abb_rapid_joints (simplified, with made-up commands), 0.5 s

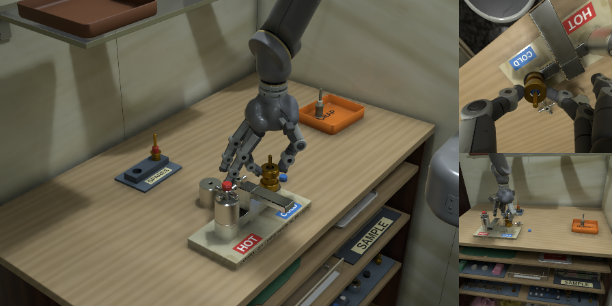R joints 15 51 6 104 -18 31 -62, 581 -92 116, 0 1 -100, 61 79 0, 33, tips 0 -30 175, 30 100 174, 0 27 177, -30 95 176. Torso joints 908. Camera -88 923 860, 53 -68 -51, -79 -61 0
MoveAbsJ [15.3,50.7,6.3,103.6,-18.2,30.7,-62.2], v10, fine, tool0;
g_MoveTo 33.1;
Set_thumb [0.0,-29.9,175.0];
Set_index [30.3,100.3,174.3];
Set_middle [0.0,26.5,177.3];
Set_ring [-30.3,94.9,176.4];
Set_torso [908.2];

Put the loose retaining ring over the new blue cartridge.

MoveAbsJ [15.1,52.1,6.1,103.2,-18.1,29.4,-61.6], v30, fine, tool0;
g_MoveTo 18.0;
Set_thumb [0.0,-7.8,167.0];
Set_index [30.3,100.2,174.4];
Set_middle [0.0,-7.4,163.2];
Set_ring [-30.3,94.5,176.6];
